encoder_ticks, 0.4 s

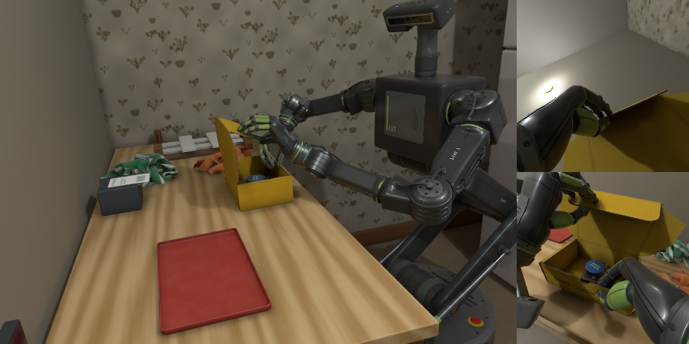R joints 66 56 -60 128 48 -68 85, 481 -126 64, 17 48 -86, 98 -12 12, 0, tips 16 40 123, 21 52 125, 5 52 124, -12 50 122, -26 50 109. L joints 60 21 -71 96 -69 -44 116, 597 -59 199, 87 -48 -3, -3 1 -100, 0, tips 14 -42 124, 28 -54 125, 5 -60 127, -13 -60 125, -27 -56 110. Torso joints 229. Base. Camera 971 932 456, -36 -87 -33, -91 40 -8
2795,2683,1364,3499,2597,1274,3018,0,16,40,123,21,52,125,5,52,124,-12,50,122,-26,50,109,2734,2283,1242,3138,1268,1547,3368,0,14,-42,124,28,-54,125,5,-60,127,-13,-60,125,-27,-56,110,229,0,0,2048

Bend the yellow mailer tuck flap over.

2812,2686,1378,3501,2623,1253,3025,7,16,34,124,21,59,125,6,58,124,-13,57,122,-26,57,109,2770,2322,1252,3303,1606,1477,3130,10,15,-35,124,30,-60,124,5,-65,127,-12,-68,124,-27,-61,110,228,0,0,2048
